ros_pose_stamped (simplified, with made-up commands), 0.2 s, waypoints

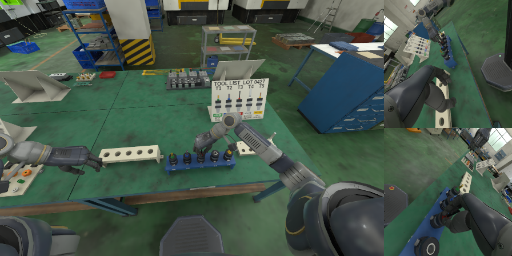R 428 -88 159, 0 0 -100, -8 100 0, 2, tips 16 40 123, 24 57 125, 5 57 124, -10 43 56, -22 41 51. L 340 374 255, 0 0 -100, -25 97 0, 40, tips 15 -19 124, 24 -74 125, 7 -74 125, -10 -40 66, -21 -39 60. Base. Camera 110 -6 743, 64 -6 -77, -9 -100 0
right_pose: {position: {x: 0.4280, y: -0.0879, z: 0.1590}, orientation: {x: 0.041, y: -0.999, z: -0.002, w: 0.000}}
right_gripper: {position: 0.0020}
right_thumb: {thumb_x: 0.0160, thumb_y: 0.0400, thumb_z: 0.1233}
right_index: {index_x: 0.0236, index_y: 0.0572, index_z: 0.1253}
right_middle: {middle_x: 0.0054, middle_y: 0.0567, middle_z: 0.1242}
right_ring: {ring_x: -0.0100, ring_y: 0.0431, ring_z: 0.0563}
right_little: {little_x: -0.0219, little_y: 0.0414, little_z: 0.0507}
left_pose: {position: {x: 0.3403, y: 0.3741, z: 0.2554}, orientation: {x: 0.126, y: -0.992, z: 0.000, w: 0.000}}
left_gripper: {position: 0.0399}
left_thumb: {thumb_x: 0.0146, thumb_y: -0.0194, thumb_z: 0.1240}
left_index: {index_x: 0.0235, index_y: -0.0743, index_z: 0.1254}
left_middle: {middle_x: 0.0066, middle_y: -0.0745, middle_z: 0.1254}
left_ring: {ring_x: -0.0095, ring_y: -0.0404, ring_z: 0.0664}
left_little: {little_x: -0.0210, little_y: -0.0387, little_z: 0.0598}
base: {forward: 0.0000, left: 0.0000, turn_left: 0.000}

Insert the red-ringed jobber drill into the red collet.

right_pose: {position: {x: 0.4279, y: -0.0880, z: 0.1576}, orientation: {x: 0.046, y: -0.999, z: -0.001, w: 0.001}}
right_gripper: {position: 0.0000}
right_thumb: {thumb_x: 0.0160, thumb_y: 0.0420, thumb_z: 0.1233}
right_index: {index_x: 0.0236, index_y: 0.0562, index_z: 0.1253}
right_middle: {middle_x: 0.0054, middle_y: 0.0557, middle_z: 0.1242}
right_ring: {ring_x: -0.0104, ring_y: 0.0425, ring_z: 0.0561}
right_little: {little_x: -0.0215, little_y: 0.0414, little_z: 0.0506}
left_pose: {position: {x: 0.3405, y: 0.3738, z: 0.2554}, orientation: {x: 0.126, y: -0.992, z: 0.000, w: 0.000}}
left_gripper: {position: 0.0402}
left_thumb: {thumb_x: 0.0147, thumb_y: -0.0190, thumb_z: 0.1240}
left_index: {index_x: 0.0236, index_y: -0.0739, index_z: 0.1254}
left_middle: {middle_x: 0.0067, middle_y: -0.0744, middle_z: 0.1254}
left_ring: {ring_x: -0.0096, ring_y: -0.0405, ring_z: 0.0659}
left_little: {little_x: -0.0213, little_y: -0.0391, little_z: 0.0594}
base: {forward: 0.0000, left: -0.0001, turn_left: 0.000}
